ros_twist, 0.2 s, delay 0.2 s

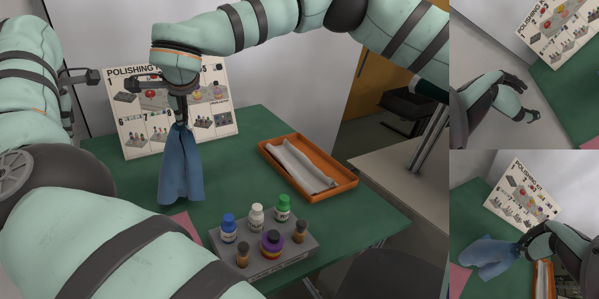R 585 -31 254, -1 0 -100, 76 -66 0, 0, tips 15 37 102, 18 49 105, 3 43 105. L 736 142 262, 2 5 -100, -94 35 0, 50, tips 13 -8 104, 18 -71 106, 3 -70 105. Base. Camera 184 277 532, 54 -61 -58, -75 -66 0

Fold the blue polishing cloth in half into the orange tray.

right_twist: {linear: {x: -0.002, y: -0.005, z: -0.008}, angular: {x: 0.00, y: 0.00, z: 0.00}}
right_gripper: {position: 0.000}
right_thumb: {thumb_x: 0.000, thumb_y: 0.000, thumb_z: 0.000}
right_index: {index_x: 0.000, index_y: 0.000, index_z: 0.000}
right_middle: {middle_x: 0.000, middle_y: 0.000, middle_z: 0.000}
left_twist: {linear: {x: 0.000, y: 0.000, z: 0.000}, angular: {x: 0.00, y: 0.00, z: 0.00}}
left_gripper: {position: 0.051}
left_thumb: {thumb_x: 0.000, thumb_y: 0.000, thumb_z: 0.000}
left_index: {index_x: 0.000, index_y: 0.000, index_z: 0.000}
left_middle: {middle_x: 0.000, middle_y: 0.000, middle_z: 0.000}
cmd_vel: {linear: {x: 0.000, y: 0.000}, angular: {z: 0.00}}
